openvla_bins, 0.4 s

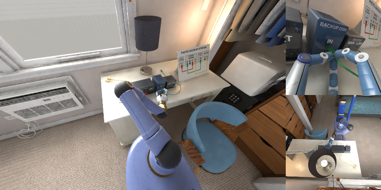R 173 -37 841, 17 -66 73, 97 25 -1, 7, tips 0 -9 141, 13 5 143, -10 6 143. Base. Camera 655, 0 -66 -75

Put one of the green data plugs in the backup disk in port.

130 129 128 107 89 164 16 128 128 128 128 127 128 128 128 128 128 128 128
